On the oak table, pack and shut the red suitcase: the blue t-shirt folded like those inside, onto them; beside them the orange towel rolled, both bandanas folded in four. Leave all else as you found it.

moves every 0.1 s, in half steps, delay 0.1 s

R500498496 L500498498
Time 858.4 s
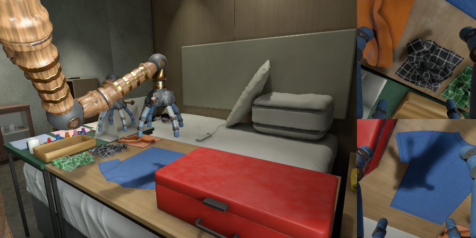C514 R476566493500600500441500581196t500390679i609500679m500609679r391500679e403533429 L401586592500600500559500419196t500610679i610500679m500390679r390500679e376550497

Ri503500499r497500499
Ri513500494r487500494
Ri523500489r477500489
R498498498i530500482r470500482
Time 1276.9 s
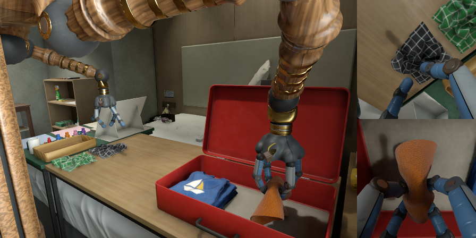C514 R567595403499600500490500599029t500477679i528500680m502526679r473500679e531467324 L391579575499600500438500422026t500523679i646500657m500477679r354500657e295468562

R481518511
R479514513
R479510515
R479510515
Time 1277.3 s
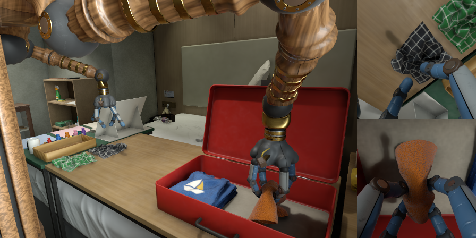C514 R563599406499600500490500599029t500477679i528500680m502526679r473500679e532470325 L391579575499600500438500422026t500523679i646500657m500477679r354500657e295468562

R477510517e511506519
R477508517
R477506517
R475508515
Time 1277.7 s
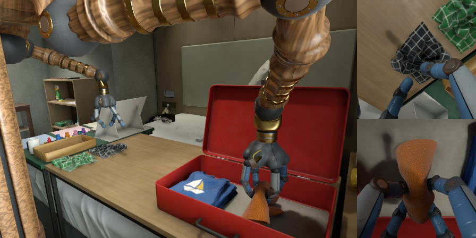C514 R559601410500600500490500599029t500477679i528500680m502526679r473500679e534472328 L391579575499600500438500422026t500523679i646500657m500477679r354500657e296468562

R477508515
R477508517
R477508517
R479510515
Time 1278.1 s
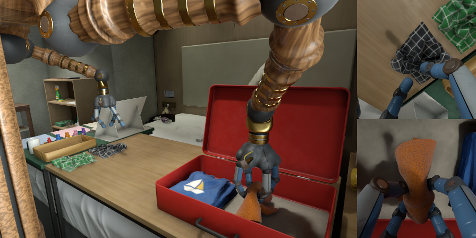C514 R554603414499600500490500599029t500477679i528500680m502526679r473500679e535474330 L391579575499600500438500422026t500523679i646500657m500477679r354500657e296468562

R481514513
R481516513
R481516513
R483518511e509512518
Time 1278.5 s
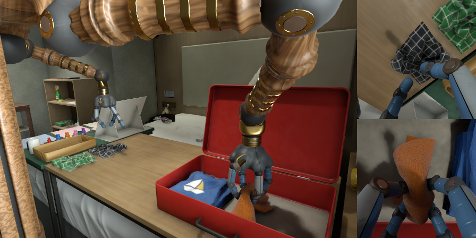C514 R550607417500600500490500599029t500477679i528500680m502526679r473500679e536478332 L391579575499600500438500422026t500523679i646500657m500477679r354500657e296468562

R488522507e507514514
R492526504
R494524502
R498520500
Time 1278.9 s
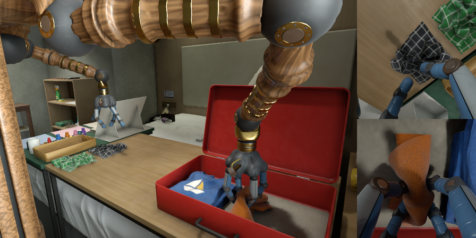C514 R548612419499600500490500599029t500477679i528500680m502526679r474500679e537482334 L391579575499600500438500422026t500523679i646500657m500477679r354500657e296468562

R498516500
R498510500r501500500
R498506498
hold
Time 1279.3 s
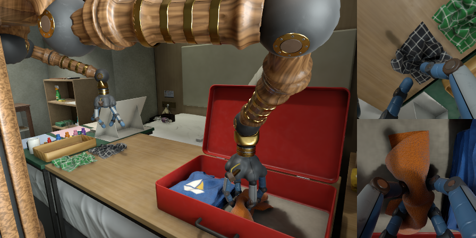C514 R548615419500600500490500599029t500477679i528500680m502526679r474500679e537484335 L391579575499600500438500422026t500523679i646500657m500477679r354500657e296468562

R498502498
hold
R500500498
hold
R498500498
hold
Rt500501500
Rt500493501i503500500m498506501r494501501
R498502498t500476502i520500501m498522502r477501502
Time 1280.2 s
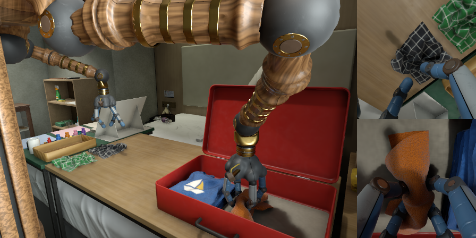C514 R548615419500600500490500599030t500476679i528500680m502526679r474499679e537483335 L391579575499600500438500422026t500523679i646500657m500477679r354500657e296468562

Rt500468500i533500499m498535500r464501501
Rt500469499i530500499m499532499r466500500
Rt500481498i519500498r473500497
Rr481500497
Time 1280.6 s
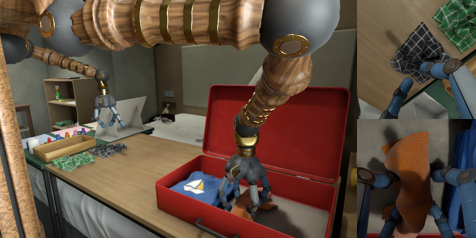C514 R548615419500600500490500599100t500441679i559500680m500560680r441500679e537484335 L391579575499600500438500422026t500523679i646500657m500477679r354500657e296468562

Rt500497500i505501499r487500498
hold
Rr504500501
Rt500502500i498500500m500497499r504500502
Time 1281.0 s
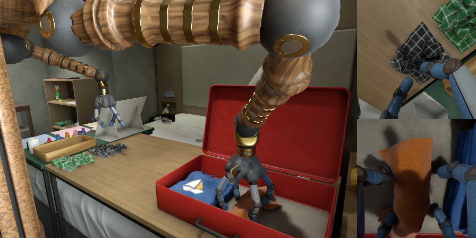C514 R548615419499600500490500599110t500435679i565500678m500565679r426500677e537484335 L391579575499600500438500422026t500523679i646500657m500477679r354500657e296468562

Rt500506499i492500499m500491498r509500501
Rt500508499i488500499m500488498r511500500
Ri492500499m500492499r508500500
Rt500504500i495500500m500496500r505500500
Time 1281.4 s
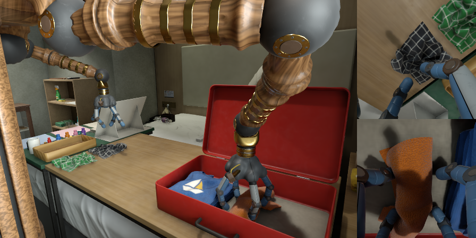C514 R548615419499600500490500599094t500442678i557500678m500555677r437500678e537484335 L391579575499600500438500422026t500523679i646500657m500477679r354500657e296468562

hold
Rt500502500i499500501m500499501
Rm500500501
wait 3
R498500500
Rr500500501
hold
R500500498i501500500
Rt500500501
hold
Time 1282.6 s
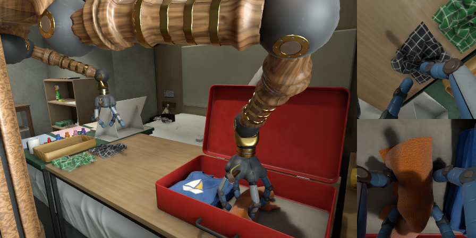C514 R548616419500600500490500599089t500445679i555500678m500554678r439500679e537484335 L391579575499600500438500422026t500523679i646500657m500477679r354500657e296468562

hold
Rt500501500i499500500
hold
hold
hold
R498500500r501500500
hold
Rm500499500
R498500498
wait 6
R498492500
R498482500
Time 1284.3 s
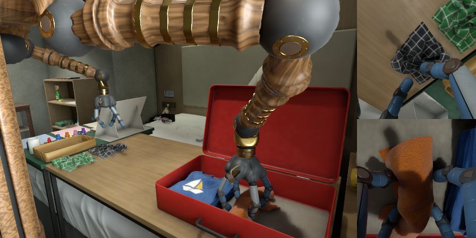C514 R548615419500600500490500599087t500446679i554500678m500553678r439500679e537484335 L391579575499600500438500422026t500523679i646500657m500477679r354500657e296468562

R500468498
R500458498
R498450500t500501500
R498446498e502460498
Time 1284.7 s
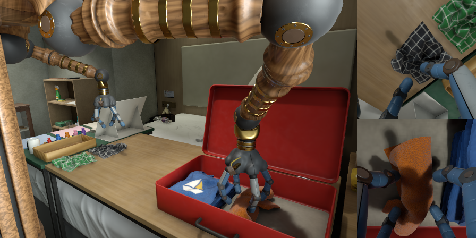C514 R548607419500600500490500599087t500446679i554500678m500553678r440500679e536478333 L391579575499600500438500422026t500523679i646500657m500477679r354500657e296468562

R500444498t500494500i506500501m500507501
R502442498t500489500i511500501m500512501r495500500
R498444496t500490500i510500500
R500442496m500506500r496500500
